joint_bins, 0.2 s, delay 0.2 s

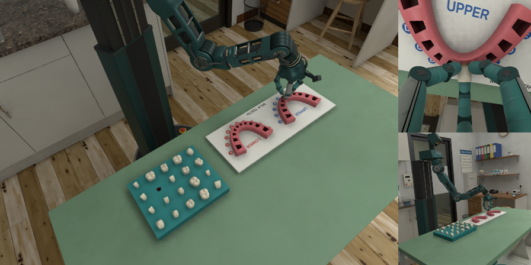R joints -16 24 91 22 -81 148, 529 170 59, 0 0 -100, -63 -78 0, 13, tips 0 -14 152, 13 8 152, -13 8 152. Torso joints 716. Base. Camera 702 -605 776, -39 48 -78, 83 56 -7

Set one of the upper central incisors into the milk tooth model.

128 128 126 128 130 127 0 128 128 128 128 128 128 128 128 128 128 128 128 128
